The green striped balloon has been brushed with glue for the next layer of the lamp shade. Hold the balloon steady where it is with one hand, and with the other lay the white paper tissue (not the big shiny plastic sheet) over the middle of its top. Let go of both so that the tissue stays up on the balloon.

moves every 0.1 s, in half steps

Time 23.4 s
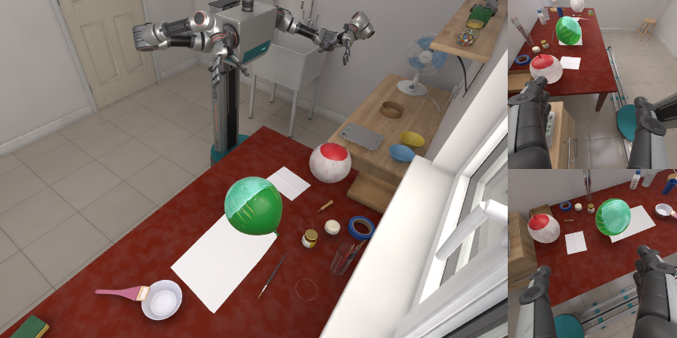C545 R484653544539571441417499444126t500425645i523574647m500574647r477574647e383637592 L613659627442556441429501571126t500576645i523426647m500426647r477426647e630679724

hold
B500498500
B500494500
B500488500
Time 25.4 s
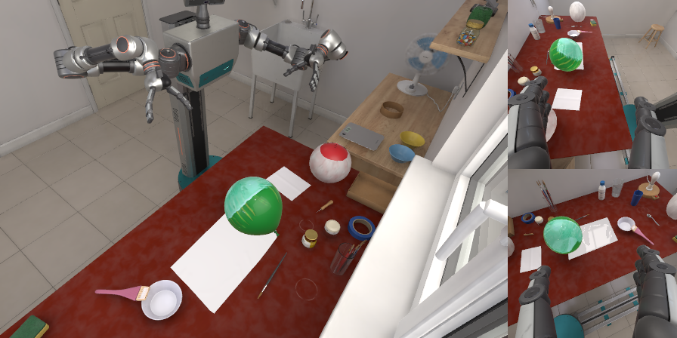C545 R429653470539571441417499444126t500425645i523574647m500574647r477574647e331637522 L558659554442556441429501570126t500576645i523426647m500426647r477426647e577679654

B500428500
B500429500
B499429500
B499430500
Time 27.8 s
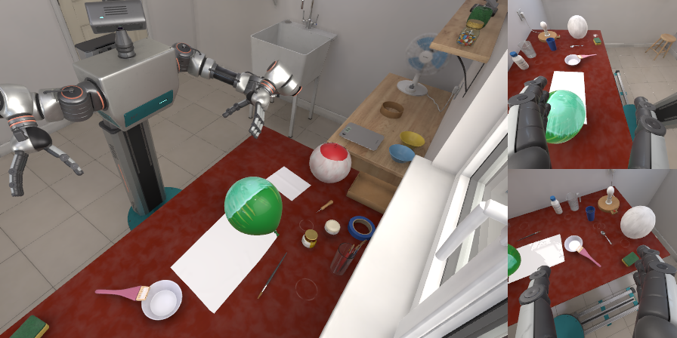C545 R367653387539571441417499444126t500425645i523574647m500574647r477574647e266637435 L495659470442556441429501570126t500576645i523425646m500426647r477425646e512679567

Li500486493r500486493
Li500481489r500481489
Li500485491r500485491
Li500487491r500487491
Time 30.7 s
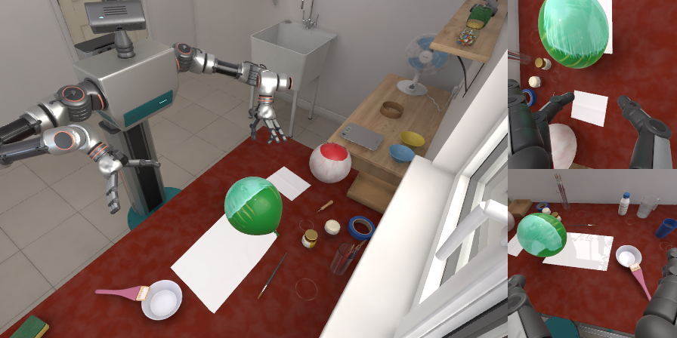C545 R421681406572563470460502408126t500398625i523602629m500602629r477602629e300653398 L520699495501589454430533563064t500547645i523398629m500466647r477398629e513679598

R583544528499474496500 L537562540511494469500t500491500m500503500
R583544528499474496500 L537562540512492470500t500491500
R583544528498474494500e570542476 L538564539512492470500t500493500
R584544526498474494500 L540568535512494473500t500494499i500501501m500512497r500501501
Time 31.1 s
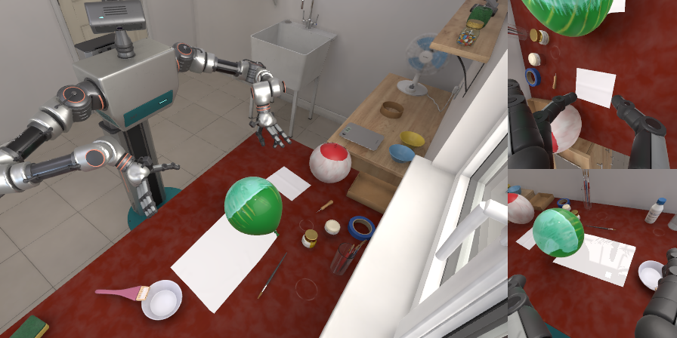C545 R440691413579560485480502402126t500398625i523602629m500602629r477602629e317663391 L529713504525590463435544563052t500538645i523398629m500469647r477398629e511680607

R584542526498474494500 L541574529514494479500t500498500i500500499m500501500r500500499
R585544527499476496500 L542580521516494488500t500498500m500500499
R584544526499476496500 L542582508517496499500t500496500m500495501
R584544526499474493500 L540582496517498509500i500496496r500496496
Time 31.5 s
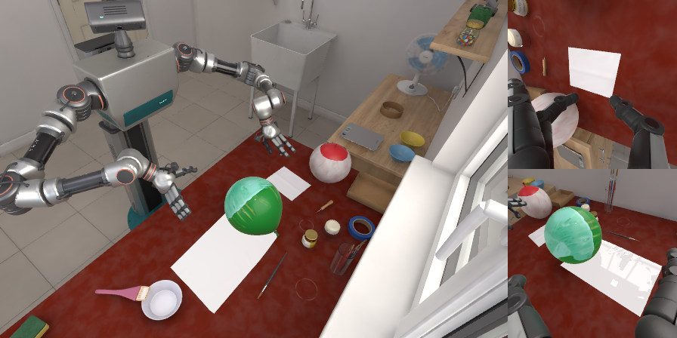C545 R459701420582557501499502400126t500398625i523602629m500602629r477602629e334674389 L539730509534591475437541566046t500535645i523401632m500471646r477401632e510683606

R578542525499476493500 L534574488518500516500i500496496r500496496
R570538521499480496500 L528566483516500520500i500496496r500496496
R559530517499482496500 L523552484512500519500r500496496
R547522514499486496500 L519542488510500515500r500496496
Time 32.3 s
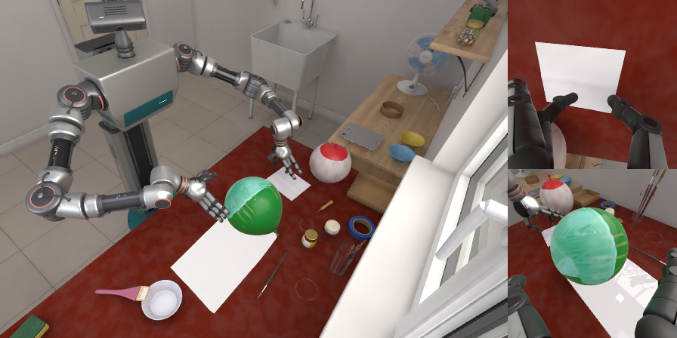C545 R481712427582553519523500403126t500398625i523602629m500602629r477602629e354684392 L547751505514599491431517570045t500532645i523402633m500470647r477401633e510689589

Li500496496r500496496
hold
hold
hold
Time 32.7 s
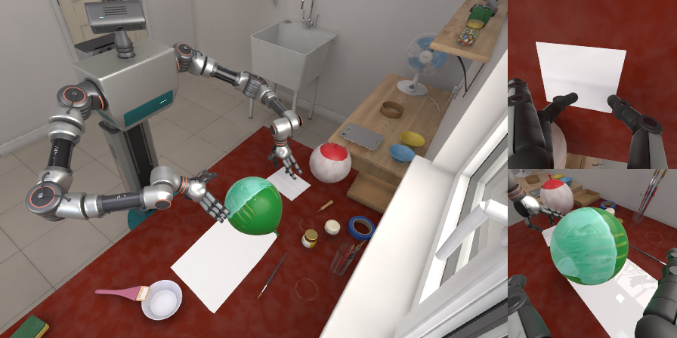C545 R481712427582553519523500403126t500398625i523602629m500602629r477602629e354684392 L547751505515598490431517570045t500532645i523402633m500470647r477402633e510689589

L501512502504500505500i500496496r500496496
L502524503507500512500
L500532503510500515500
R502500499 L500536503510500515500
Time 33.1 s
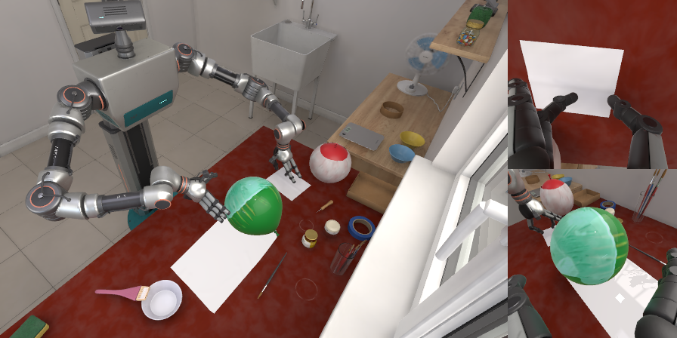C545 R481713427582553519523500403126t500398625i523602629m500602629r477602629e354684392 L547756506506600496430507571045t500532645i523402633m500470647r477402633e510690585

L501538504510500513500i500496496r500496496
L501536504507500509500
L500530500
L500522500r500494494
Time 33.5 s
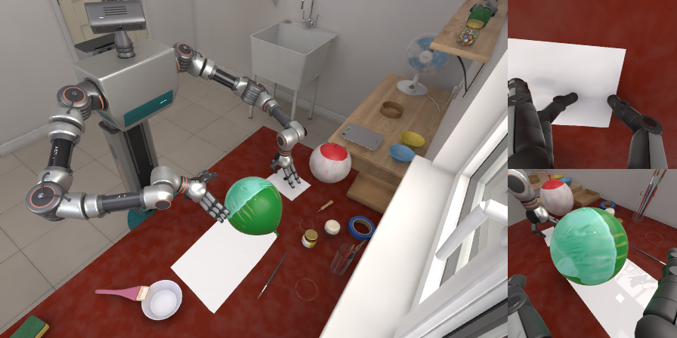C545 R481712427582553519523500403126t500398625i523602629m500602629r477602629e354684392 L547764507500600500430500571045t500532645i523402634m500470647r477402633e509692579

L500512500i500496496
hold
Lr500496496
hold
Lt500497500i500495495m500502500
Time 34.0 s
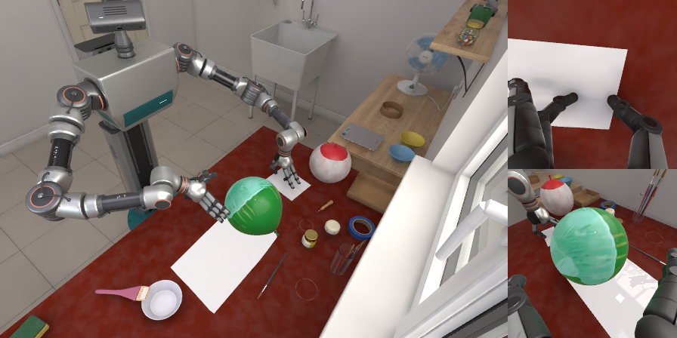C545 R481712427582553519523500403126t500398625i523602629m500602629r477602629e354684392 L547764507500600500430500571044t500532645i523403634m500470646r477401633e509693579

R507504502 Lt500495500m500504500
R512510503 L501502502
R515512506 Lt500495500m500504500
R516512508 L500502500t500495500m500504500r500496496
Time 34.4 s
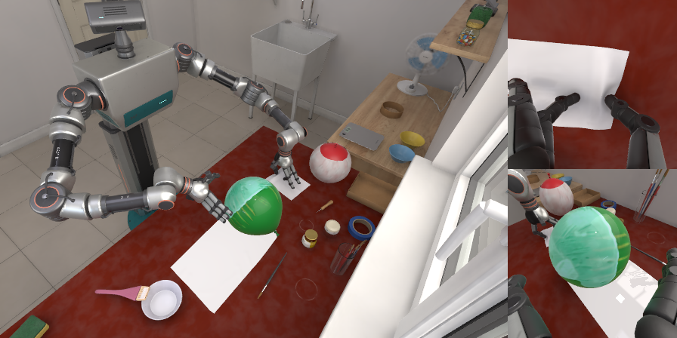C545 R483714428582553520523500403126t500398625i523602629m500602629r477602629e356685392 L548764507500600500430500571036t500528645i523402633m500474646r477402633e509692579

R518512506 Lt500495500m500504500
R517512505 Lt500495500m500504500
R517512505 Lt500495500m500504500
R517514505 Lt500495500m500504500
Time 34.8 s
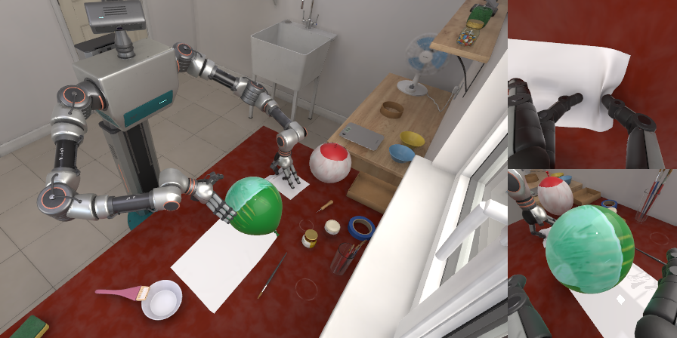C545 R487717430582553519523500403126t500398625i523602629m500602629r477602629e359687393 L547764507500600500430500571027t500523645i523402633m500478646r477402633e509692579

R518514506 Lt500495500m500504500
R518512506 Lt500496500m500504500
R517512505 Lt500496500m500504500
R517512505 Lt500496500m500504500
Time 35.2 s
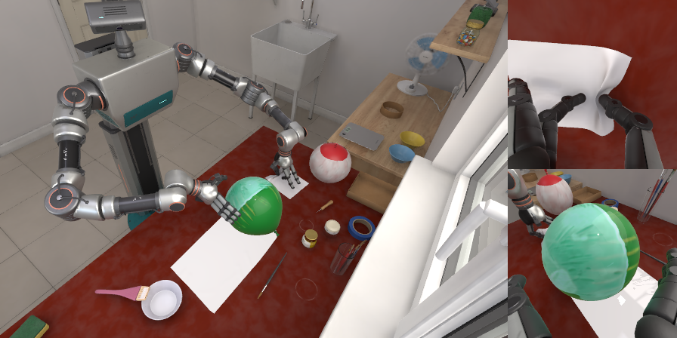C545 R491720431582553520523500403126t500398625i523602629m500602629r477602629e363688395 L547764507500600500430500571018t500518645i523402633m500483646r477402633e509692579

R517514505 Lt500496500m500504500
R517514505 Lt500496500m500504500
R518512506 Lt500496500m500504500
R517512505502502499500 Lt500496500m500504500
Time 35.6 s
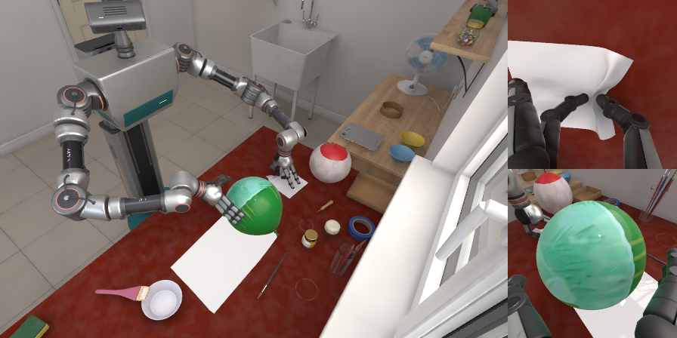C545 R494722432582553519523500403126t500398625i523602629m500602629r477602629e367690396 L547764507500600500430500571010t500515644i523402633m500487646r477402633e509692579

R515512506 Lt500496500m500504500
R515510506500500500500 Lt500496500m500504500
R511510504 Lt500496500m500504500
R507508502 Lt500496500m500504500
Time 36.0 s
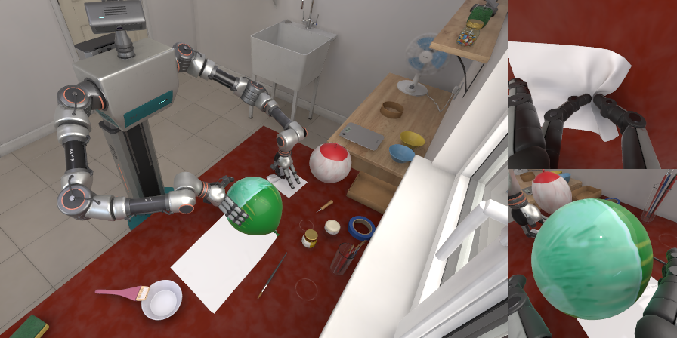C545 R497725433583553519523500403126t500398625i523602629m500602629r477602629e370692398 L547764507500600500430500571001t500510644i523402633m500492646r477402633e509692579

R504504502 Lt500496500m500504500
Lm500504500
Lt500495500m500505500
Lt500499500m500501500
Lt500489495i500497497m500516492r500497497
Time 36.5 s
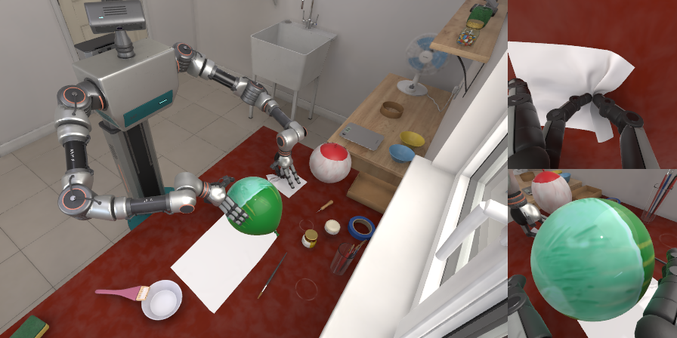C545 R497725434583553519523500403126t500398625i523602629m500602629r477602629e370692398 L547764507500600500430500571000t500509646i523402633m500492648r477402633e509692579

L500502500t500480489i500499500m500530482r500500499
R502504499 L502484499495500497500t500473484i500503502m500539473r500503502
R503510500 L503462498490500490500i500505504r500504503e503496530
R504510502 L505440496486500486500i500506505r500504503e505490545
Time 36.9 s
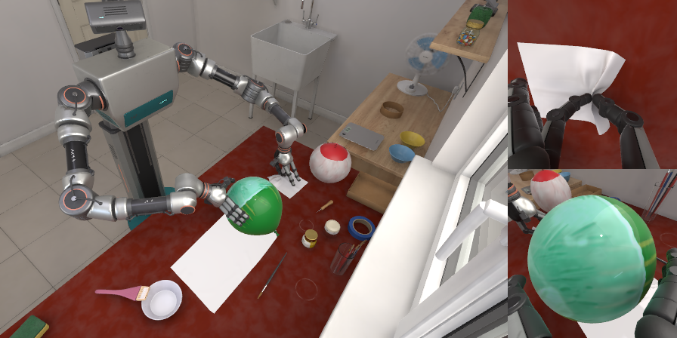C545 R498727434583553519523500403126t500398625i523602629m500602629r477602629e370692398 L548758506505600495430507571000t500509645i523405636m500492647r477409639e509692582

R501508502 L505424496482500484500i500507505e508482549
R500506500 L505416491481502482500i500505503r500501500
R500506500 L506414485481502482500i500503502
R500506500 L506414475480502485500i500504502
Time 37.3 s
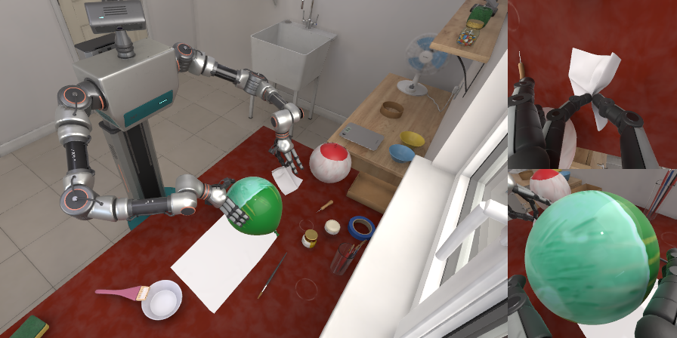C545 R498728434583553519523500403126t500398625i523602629m500602629r477602629e371693399 L550739503519596480433527569000t500509645i523411640m500492647r477414642e511687592

R502504499 L503416465482504486500i500504503
R502504499 L502420450486508488500i500504502r500496498
R499504498 L503422439487510490500
R499504498 L502426432488510491500i500498498
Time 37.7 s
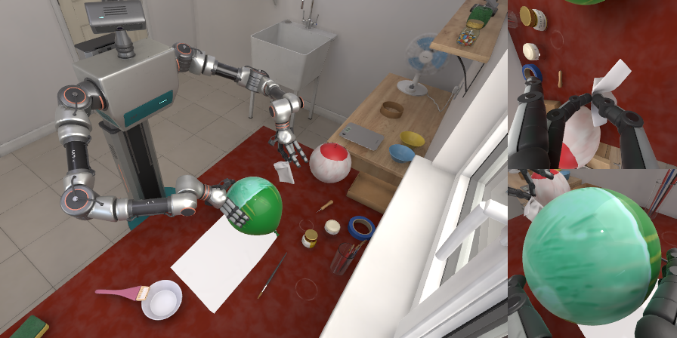C545 R498729434583553519523500403126t500398625i523602629m500602629r477602629e370694399 L551721491526591468440541569000t500509645i523418644m500492647r477412641e513682590

R500504500 L503428429489510493500
R500504500 L503428429489510493500r500501500
R500504500 L503426429489512493500
R500504500 L502426428491512492500r500502501e501474440
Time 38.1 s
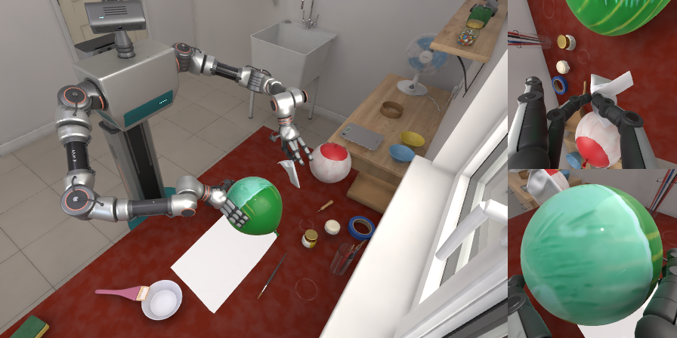C545 R498730434583553519523500403126t500398625i523602629m500602629r477602629e371694399 L551705475527587459449549571000t500508645i523417644m500492647r477413641e514676578

R500504500 L502428428491510492500r500504502e499474440
R499504498 L499430427489510493500r500505503e497472441
R500504500 L497430426489510493500e494468441
R500504500 L491434423492510493500r500503502e489470437
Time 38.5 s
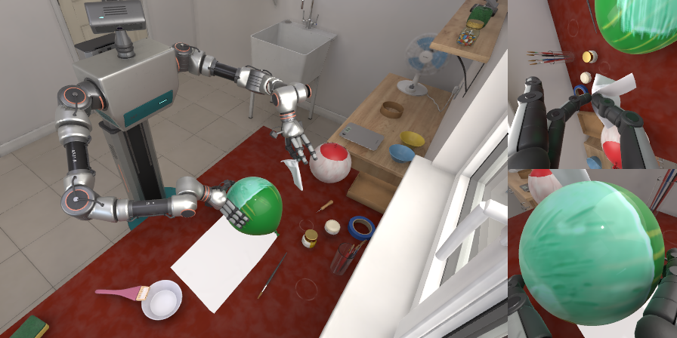C545 R498731434583553519523500403126t500398625i523602629m500602629r477602629e370694399 L551689458528583451457556571000t500508645i523417644m500491648r477418643e514669564

R500504500 L480442419492508493500e486468437
R500506500 L464456416493506495500
L454468416495504497500m500540472r500499499
R500504500 L446480418496502498500
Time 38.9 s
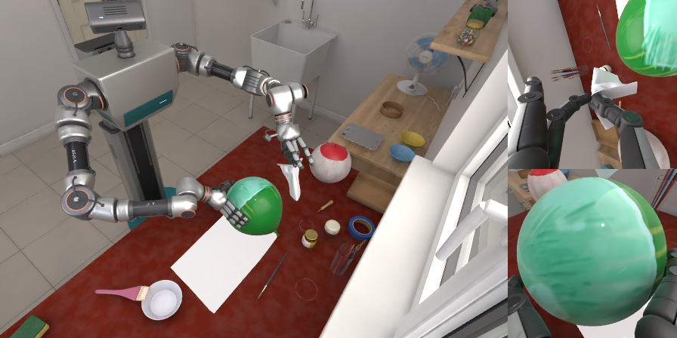C545 R498731434583553519523500403126t500398625i523602629m500602628r477602629e370695400 L543680440528580447462560570000t500508645i523417644m500491648r477418644e510662549

R500504500 L439488419r500499499
R500504500 L438494424r500501500
L440496430r500503501
L449500441
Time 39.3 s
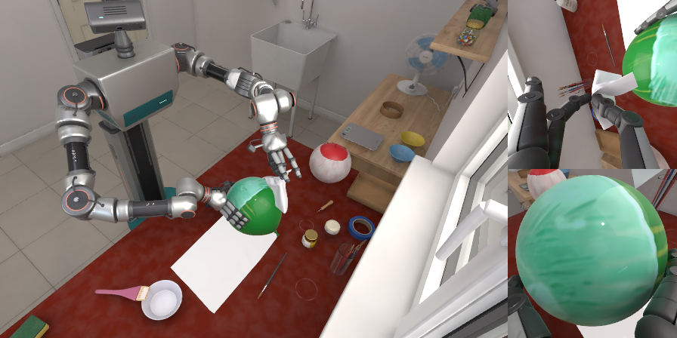C545 R498732434583553519523500403126t500398625i523603628m500603628r477602629e370695400 L529679423528580447462560570000t500508645i523417644m500491648r477420644e503658534

L457498452r500503501
L469498464e475500469
L479500476
L490502487
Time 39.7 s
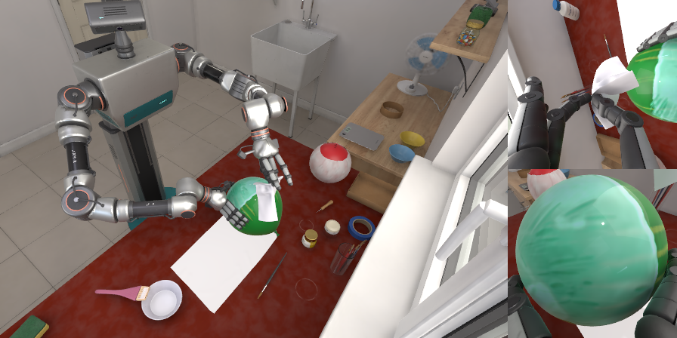C545 R498732434583553519523500403126t500398625i523603628m500603628r477602629e370695400 L523678416528580447462561570000t500508645i523417644m500491648r477422645e497656526

hold
L500500500
hold
hold
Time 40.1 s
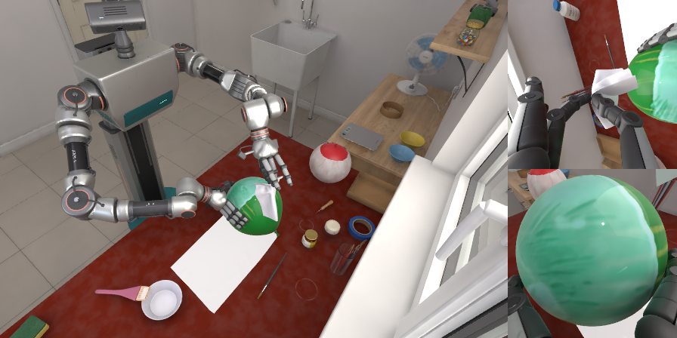C545 R498732434583553519523500403126t500398625i523603628m500603628r477602629e370695400 L523678416528580446462561570000t500508645i523417644m500491648r477422645e497656526

Rm500499501 L494516512
L487534526
R501502502 L484548535
L481554540503502500500
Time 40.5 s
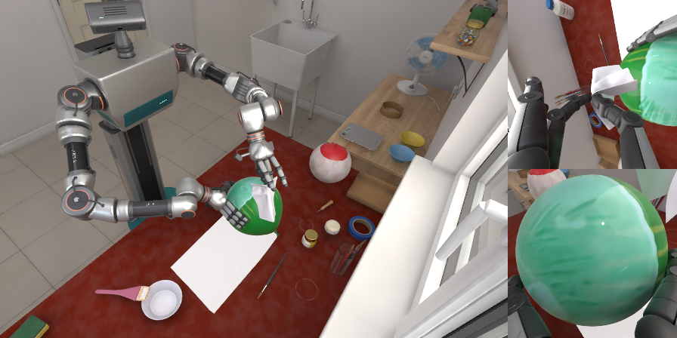C545 R498732434583553519523500403126t500398625i523603628m500603628r477602629e370695400 L520686422529579446462561570000t500508645i523417644m500491648r477422645e501662532

R500504500 L478554543
L476550544502500503500
L476544544
Rt500500501 L478536543504500502500
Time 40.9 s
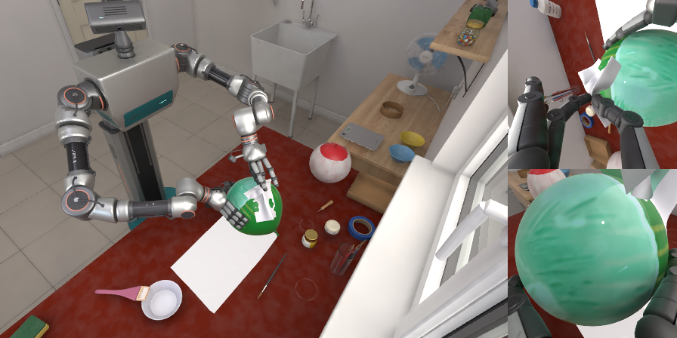C545 R498732434583553519523500403126t500397625i523603628m500603628r477602629e370695400 L515696430528580447462560570000t500508645i523417644m500491648r477422645e505670541

Rm500498501 L478530543
R502504499 L479528542504500502500e509524531
L480522539505500503500e507522528
L480518539
